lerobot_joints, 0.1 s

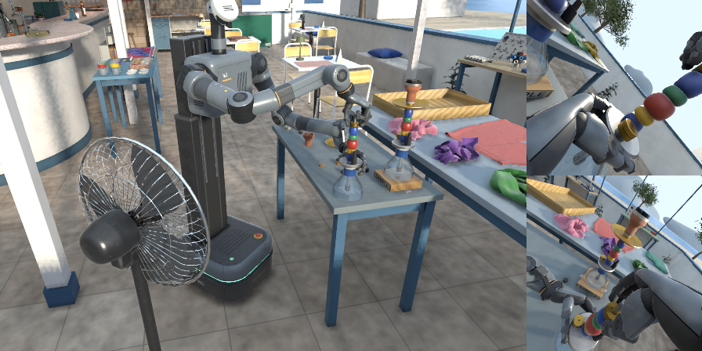R joints 73 28 -51 82 66 -70 19, 655 72 1021, -6 4 -100, 72 70 -2, 34, tips 16 20 124, 26 71 125, 6 71 125, -13 41 63. L joints 16 19 -10 84 91 -40 21, 647 81 843, 7 -99 -9, -99 -8 11, 80, tips 19 -1 126, 29 -105 124, 6 -88 125, -17 -97 121. Torso joints 621. Base. Camera 1142 -1258 1492, -51 73 -45, 83 56 -1
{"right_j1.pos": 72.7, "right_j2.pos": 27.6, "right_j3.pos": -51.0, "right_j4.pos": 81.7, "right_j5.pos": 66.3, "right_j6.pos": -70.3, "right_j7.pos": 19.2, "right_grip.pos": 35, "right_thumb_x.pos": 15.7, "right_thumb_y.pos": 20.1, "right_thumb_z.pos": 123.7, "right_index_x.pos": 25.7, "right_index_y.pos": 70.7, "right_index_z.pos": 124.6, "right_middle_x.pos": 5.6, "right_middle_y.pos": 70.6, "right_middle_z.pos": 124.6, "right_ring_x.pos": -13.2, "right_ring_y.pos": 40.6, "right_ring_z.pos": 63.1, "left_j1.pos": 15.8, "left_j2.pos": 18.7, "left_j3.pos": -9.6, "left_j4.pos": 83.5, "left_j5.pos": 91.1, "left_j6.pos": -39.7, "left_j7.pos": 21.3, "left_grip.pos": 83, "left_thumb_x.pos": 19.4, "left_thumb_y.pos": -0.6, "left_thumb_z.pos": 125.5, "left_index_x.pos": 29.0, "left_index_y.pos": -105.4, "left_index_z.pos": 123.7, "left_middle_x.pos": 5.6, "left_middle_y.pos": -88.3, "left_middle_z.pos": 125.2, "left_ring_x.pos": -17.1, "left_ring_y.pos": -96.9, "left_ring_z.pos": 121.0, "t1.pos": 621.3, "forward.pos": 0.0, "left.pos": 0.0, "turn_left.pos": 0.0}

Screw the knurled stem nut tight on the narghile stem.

{"right_j1.pos": 76.2, "right_j2.pos": 23.4, "right_j3.pos": -46.9, "right_j4.pos": 68.0, "right_j5.pos": 83.4, "right_j6.pos": -73.5, "right_j7.pos": -14.4, "right_grip.pos": 25, "right_thumb_x.pos": 16.8, "right_thumb_y.pos": 27.1, "right_thumb_z.pos": 123.7, "right_index_x.pos": 25.7, "right_index_y.pos": 65.7, "right_index_z.pos": 124.6, "right_middle_x.pos": 5.6, "right_middle_y.pos": 65.6, "right_middle_z.pos": 124.6, "right_ring_x.pos": -13.2, "right_ring_y.pos": 40.6, "right_ring_z.pos": 66.7, "left_j1.pos": 16.0, "left_j2.pos": 18.6, "left_j3.pos": -9.6, "left_j4.pos": 82.8, "left_j5.pos": 91.2, "left_j6.pos": -39.9, "left_j7.pos": 21.1, "left_grip.pos": 67, "left_thumb_x.pos": 21.8, "left_thumb_y.pos": -40.6, "left_thumb_z.pos": 123.5, "left_index_x.pos": 25.0, "left_index_y.pos": -76.1, "left_index_z.pos": 128.8, "left_middle_x.pos": 5.6, "left_middle_y.pos": -87.6, "left_middle_z.pos": 125.3, "left_ring_x.pos": -17.2, "left_ring_y.pos": -96.6, "left_ring_z.pos": 121.0, "t1.pos": 621.1, "forward.pos": 0.0, "left.pos": 0.0, "turn_left.pos": 0.0}
